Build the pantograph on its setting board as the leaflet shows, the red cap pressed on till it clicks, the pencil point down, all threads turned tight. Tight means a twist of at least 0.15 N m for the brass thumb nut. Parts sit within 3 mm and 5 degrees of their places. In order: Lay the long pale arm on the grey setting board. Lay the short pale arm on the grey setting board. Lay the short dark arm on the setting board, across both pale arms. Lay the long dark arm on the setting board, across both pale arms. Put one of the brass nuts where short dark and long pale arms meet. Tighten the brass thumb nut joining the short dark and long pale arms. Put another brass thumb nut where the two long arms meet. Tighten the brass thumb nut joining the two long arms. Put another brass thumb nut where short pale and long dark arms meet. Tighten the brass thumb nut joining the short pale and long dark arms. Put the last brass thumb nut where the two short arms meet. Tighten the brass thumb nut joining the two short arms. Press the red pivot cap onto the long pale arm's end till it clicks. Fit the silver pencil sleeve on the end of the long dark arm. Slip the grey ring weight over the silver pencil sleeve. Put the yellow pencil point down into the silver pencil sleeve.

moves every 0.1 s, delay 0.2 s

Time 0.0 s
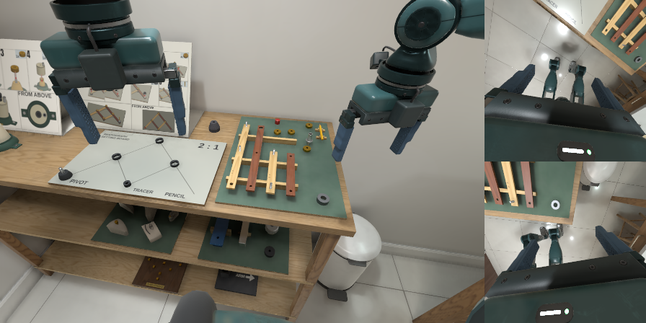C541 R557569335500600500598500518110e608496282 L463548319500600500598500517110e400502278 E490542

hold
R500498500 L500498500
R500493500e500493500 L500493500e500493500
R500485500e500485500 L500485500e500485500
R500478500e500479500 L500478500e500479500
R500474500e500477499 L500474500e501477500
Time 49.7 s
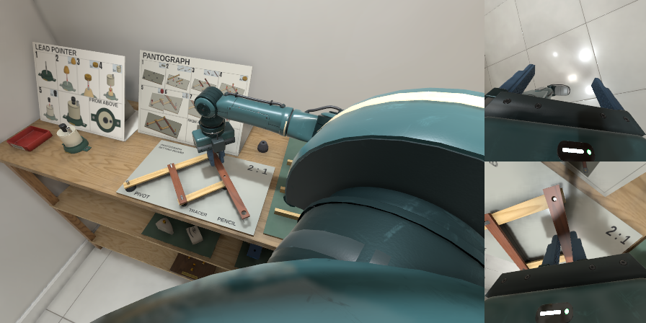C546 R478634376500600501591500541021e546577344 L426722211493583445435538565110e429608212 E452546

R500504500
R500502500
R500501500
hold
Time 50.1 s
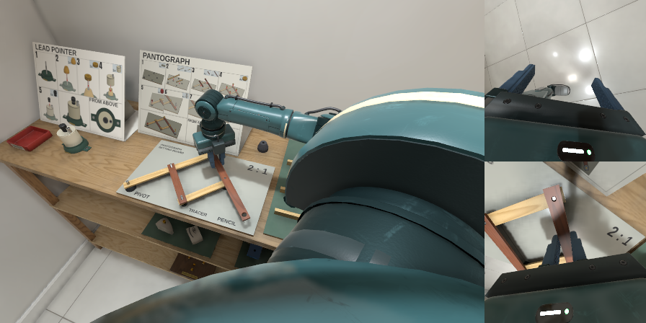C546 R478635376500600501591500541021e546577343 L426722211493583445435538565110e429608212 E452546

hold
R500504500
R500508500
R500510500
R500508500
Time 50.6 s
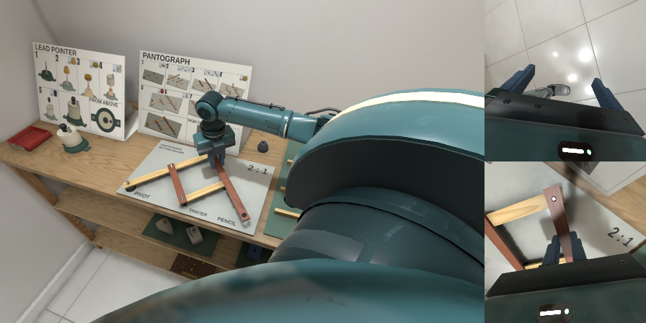C546 R478637376500600501591500541021e546578343 L426722211493583445435538565110e429608212 E452546

R500505499
hold
hold
R500501500500500500511
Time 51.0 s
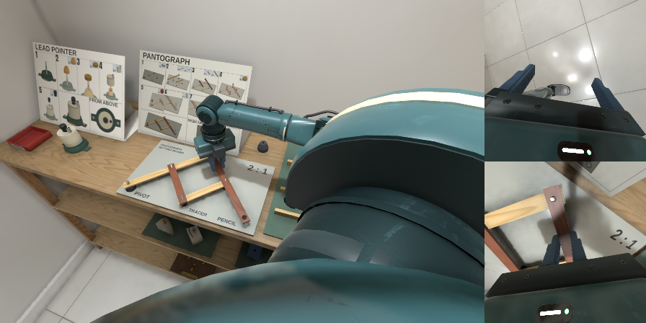C546 R479639376500600501591500541021e546579343 L426722211493583445435538565110e429608212 E452546

R500500500
hold
R500497500
R501489499
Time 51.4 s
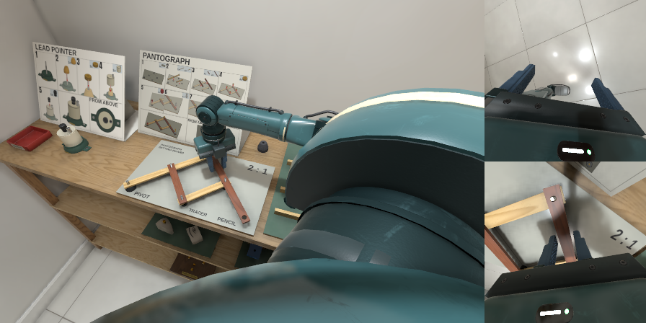C546 R479639376500600500591500541032e546579343 L426722211493583445435538565110e429608212 E452546

R502478499
R503469498501501500500
R505464497501501501508
R512465492501501501500
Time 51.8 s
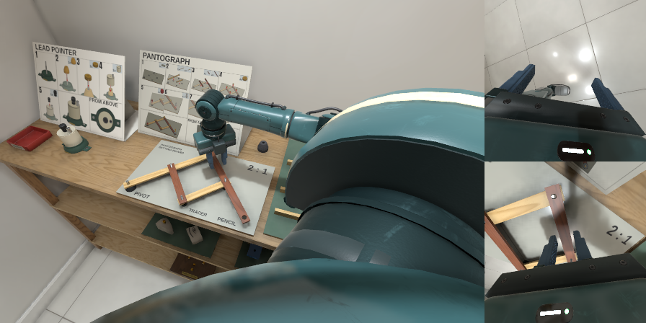C546 R479631376500600501591500541032e548576344 L426722211493583445435538565110e429608212 E452546

R523467488
R538470483502501501500
R549471480503502501500
R550478481503502501500
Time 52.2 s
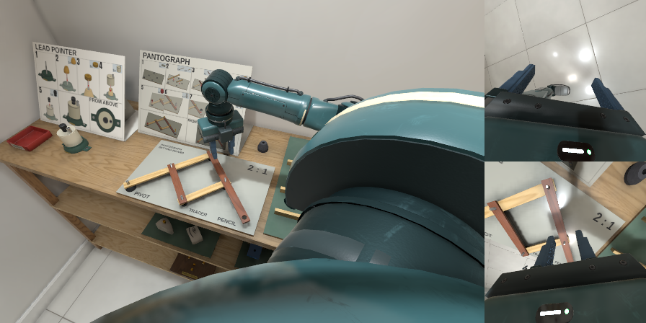C546 R488617371498600504592500540040e560568344 L426722211493583445435538565110e429608212 E452546

R546483484502501501500
R544486487501501501500e536410486
R547487489502501501500e526404478
R552488490502502501500e520414468
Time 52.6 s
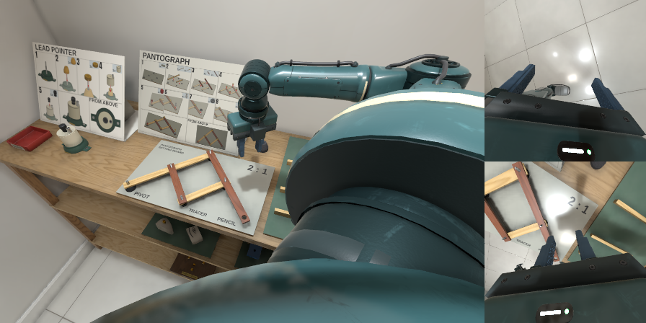C546 R507609365497600508592500539040e580539339 L426722211493583445435538565110e429607212 E452546

R558491492502503502500e516427460
R563494495503503502500e513440455
R567497499504502502500
R566500503504502501500
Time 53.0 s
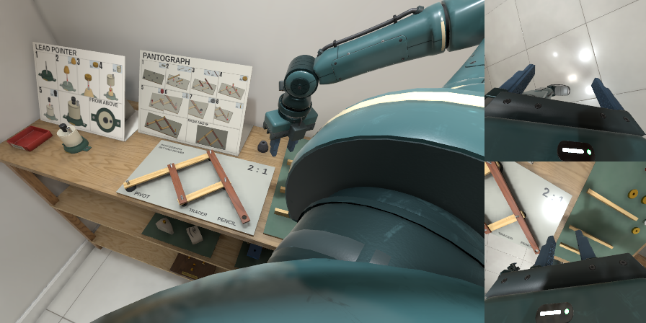C546 R531605362495599513593500536040e588507324 L426722211493583445435538565110e429608212 E452546

R567504509504502501500
R566509513503502501500
R564514518504502501500
R562517522504501501500
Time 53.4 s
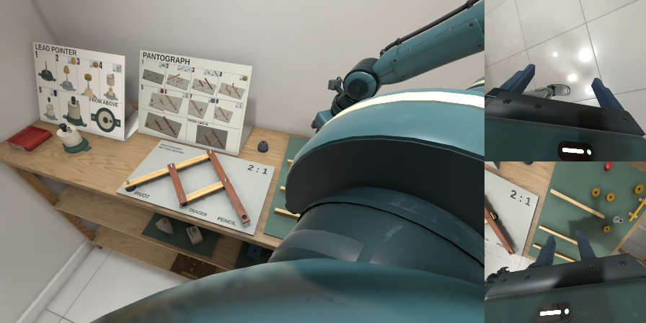C546 R558607365493598518594500534040e592499310 L426722212493583445435538565110e429607212 E452546

R558522526503501501500
R555526530503501501500
R550531534504501500500
R544535537504501500500
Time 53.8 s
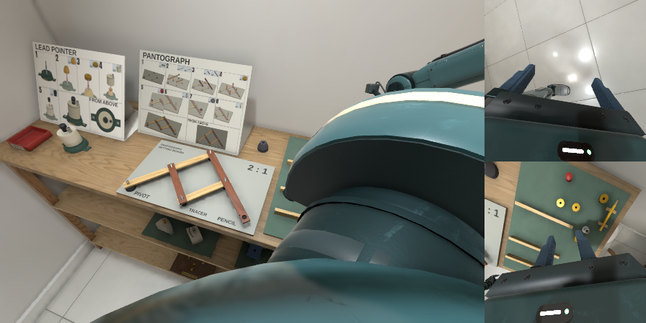C546 R583615376491597523595501532040e599510308 L426722212493583445435538565110e429607212 E452546

R536537536503501500500
R527538533
R516533525501500500500
R507526515
